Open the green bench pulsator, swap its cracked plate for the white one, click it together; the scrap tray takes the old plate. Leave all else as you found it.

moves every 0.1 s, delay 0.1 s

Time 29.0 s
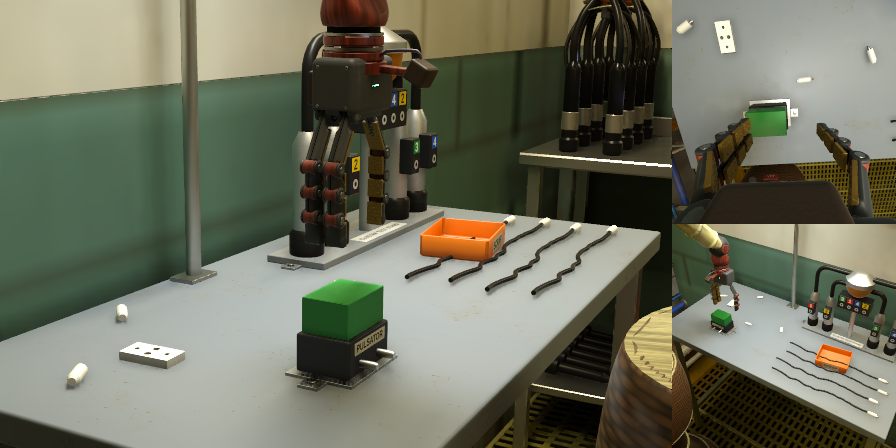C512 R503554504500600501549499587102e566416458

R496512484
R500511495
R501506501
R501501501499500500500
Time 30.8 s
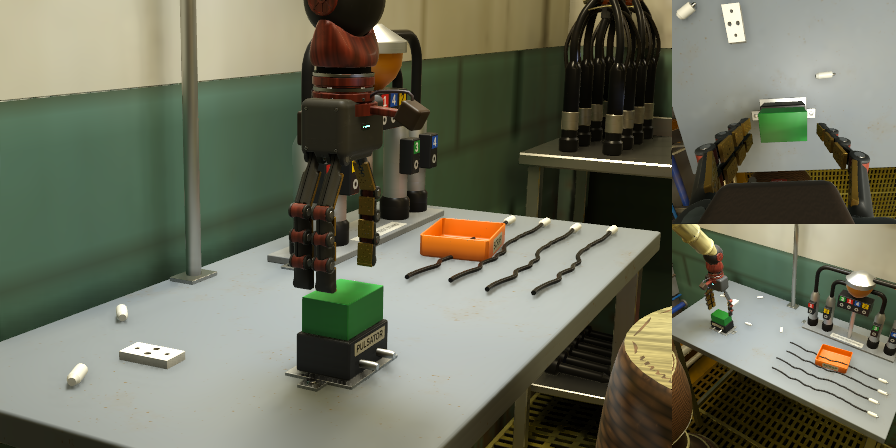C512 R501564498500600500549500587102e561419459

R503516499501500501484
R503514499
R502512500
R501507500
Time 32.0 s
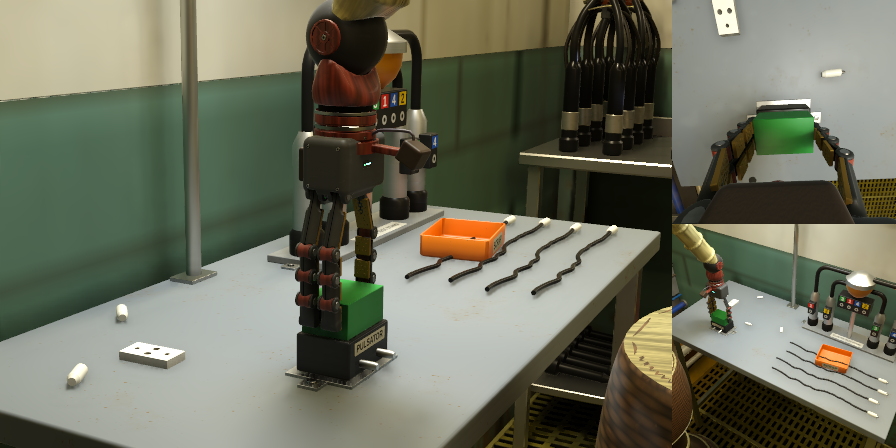C512 R501573498500600500549500587082e556422462

R502498501500500500490
R502495501
R502491501
R502487501
R502484501
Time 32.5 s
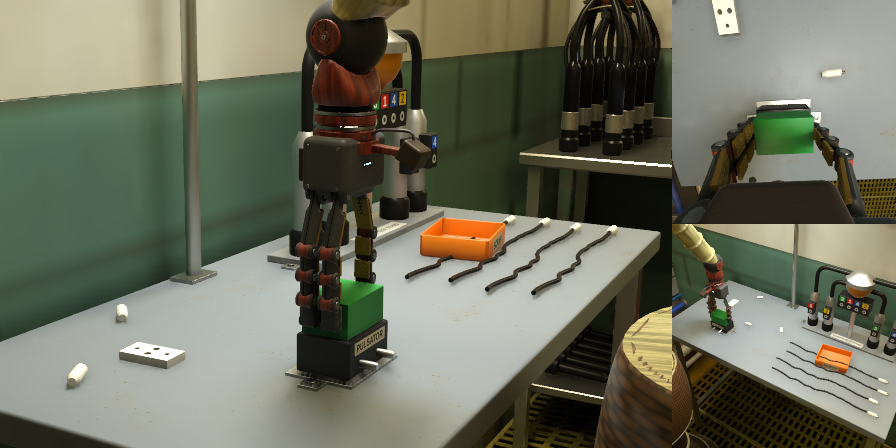C512 R501572498500600500549500587082e557422461

R502483500
R501480500
R500480500
R501484500
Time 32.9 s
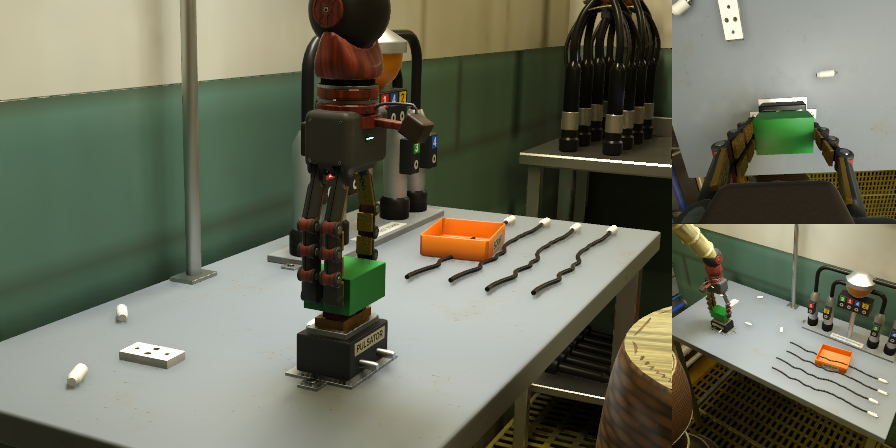C512 R501565498499600501549500587082e561419459

R501490500
hold
hold
hold
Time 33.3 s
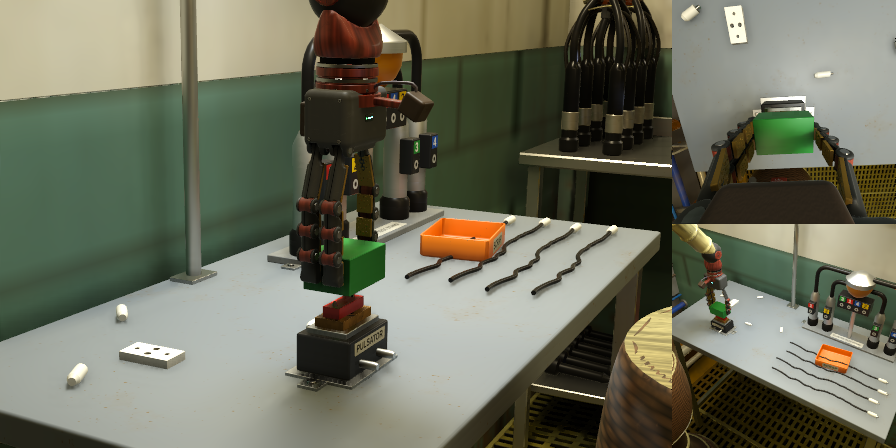C512 R501561498500600500549500587082e563417457

hold
hold
R506498492
R511498483
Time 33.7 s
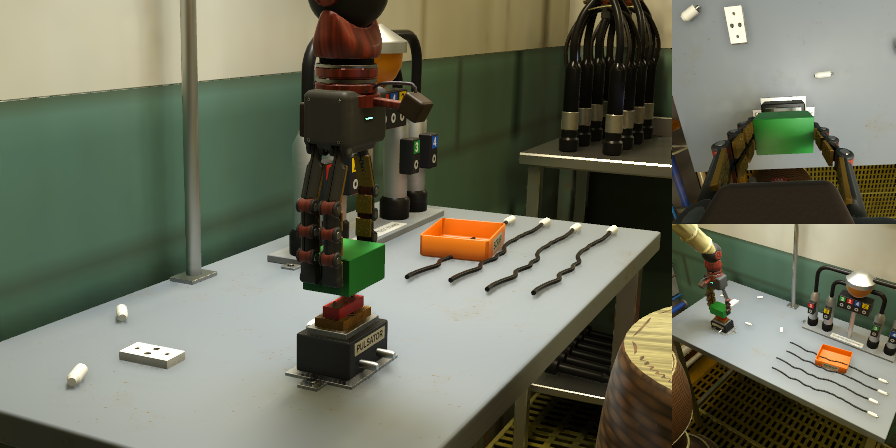C512 R501561498500600500549500587082e563417457

R519498470
R524499460499500500500
R526505455
R525513458
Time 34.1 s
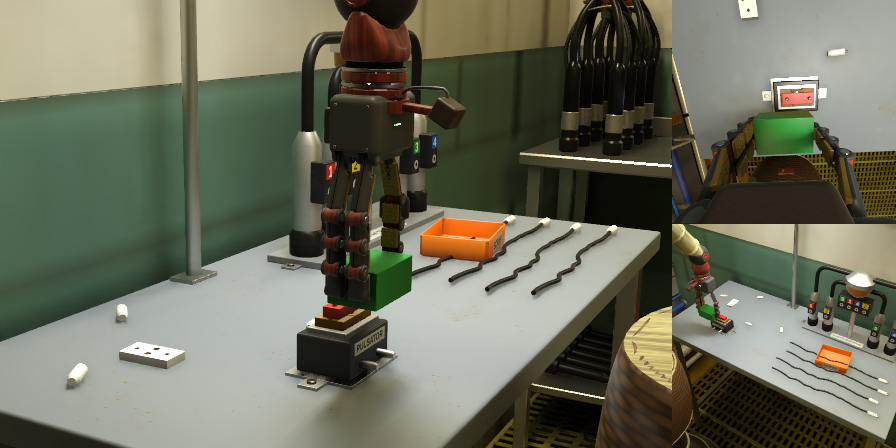C512 R509562484499600501549500587082e569415451

R517530472
R509542487
R504541496
R502530499
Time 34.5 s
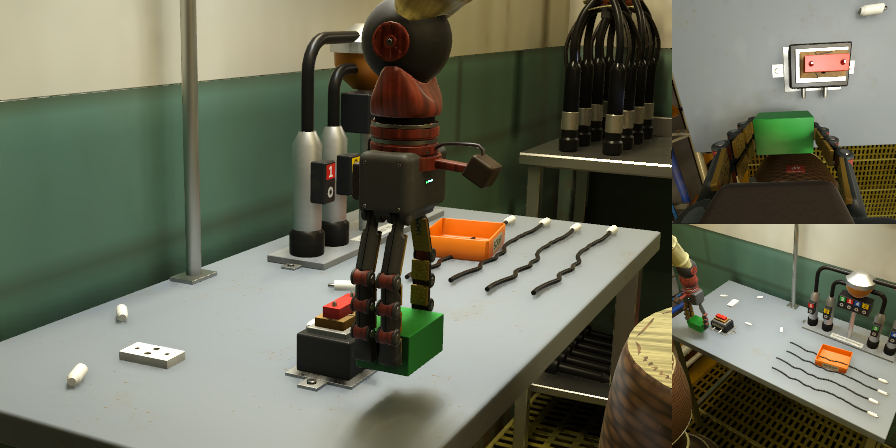C512 R515575473500600500549500587082e566417449

R502520500
R503513500501500501514
R502506500
R501501500500500500500
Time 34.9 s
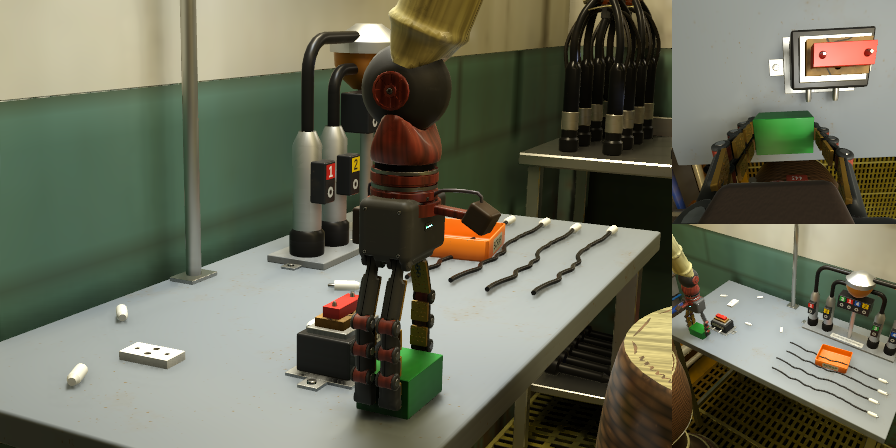C512 R515584473500600500549500587082e559422453

hold
hold
hold
hold
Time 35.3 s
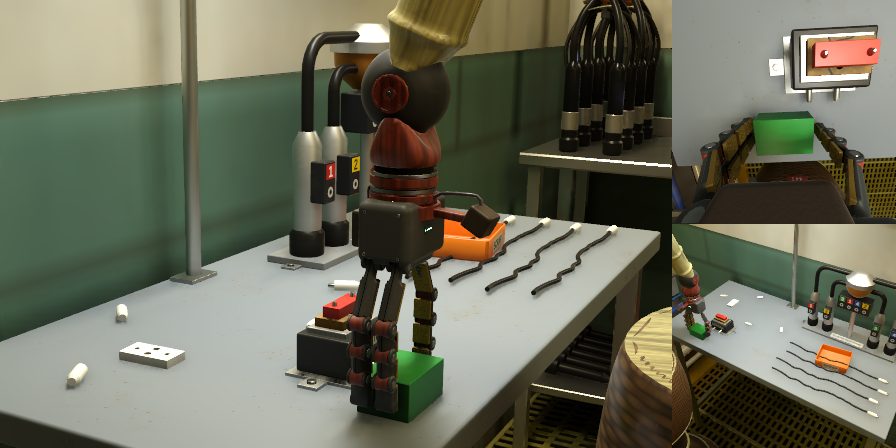C512 R515584473500600500549500587096e558422453

hold
R501489500
R501477500
R501462501
R500454504500500500478
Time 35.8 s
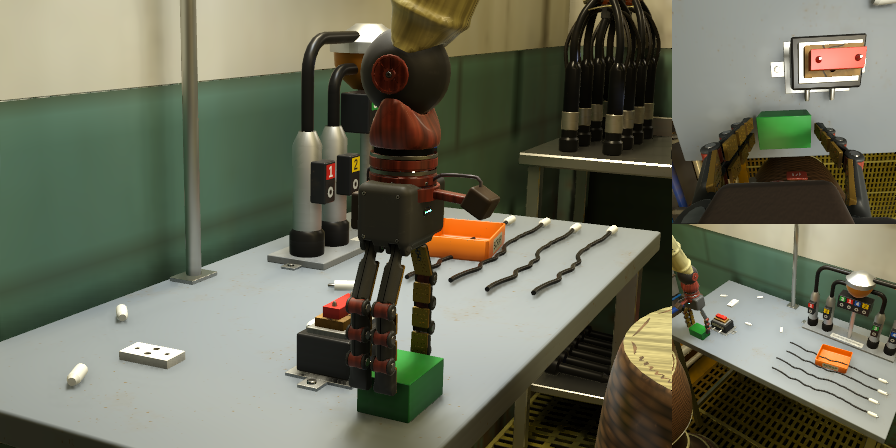C512 R515578473500600500549500587096e561420451

R492456518
R483466532
R475482544
R473494548
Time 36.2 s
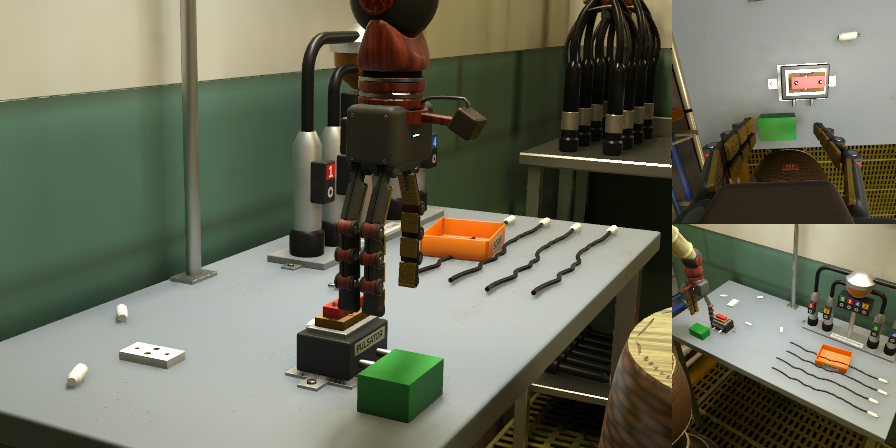C512 R510562482500600500549500587090e571414448

R478502541
R485504530
R494507515
R499509505501499501500
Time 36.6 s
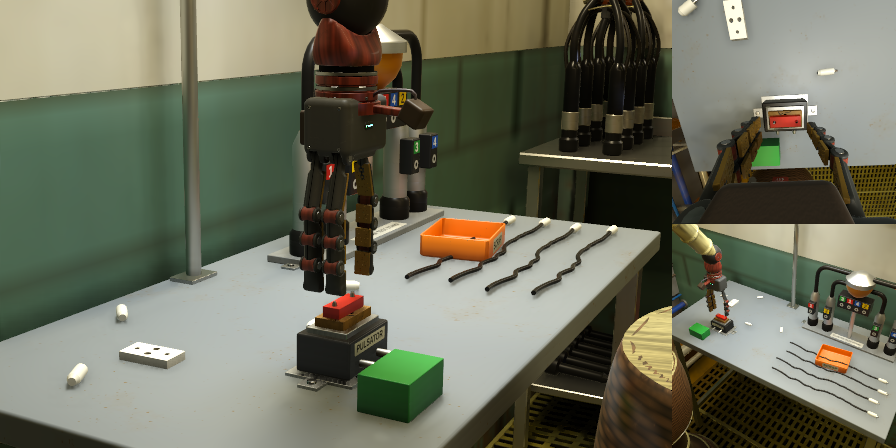C512 R501563498500600499549500587074e562418457

R501506500
R501502500
hold
hold
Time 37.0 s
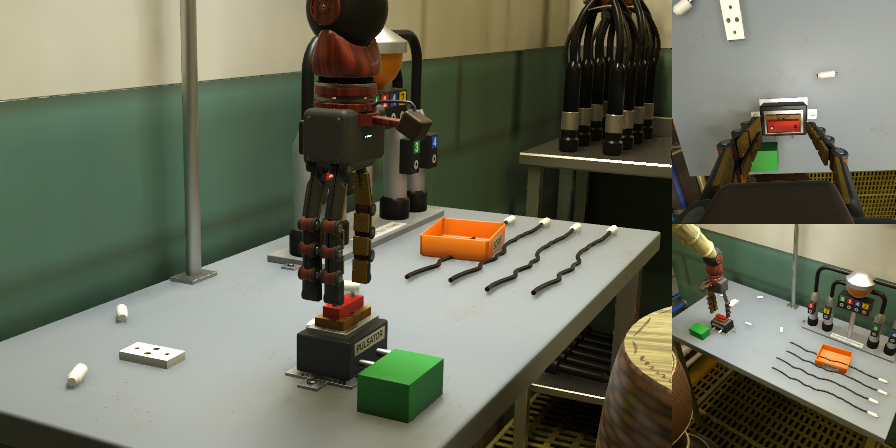C512 R501566498500600500548500588074e560419459

hold
R502502500
R501506500500500500485
R501509500
R501508500
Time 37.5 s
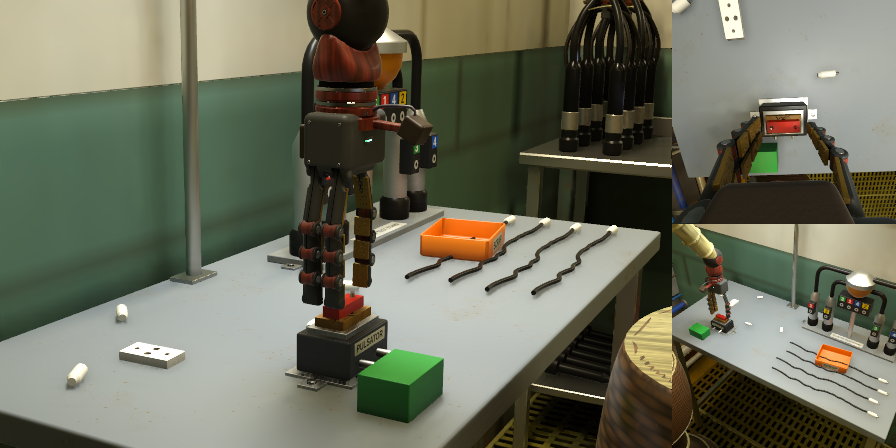C512 R501567498500600500548500588074e559420460

hold
hold
hold
R501499500500500500488
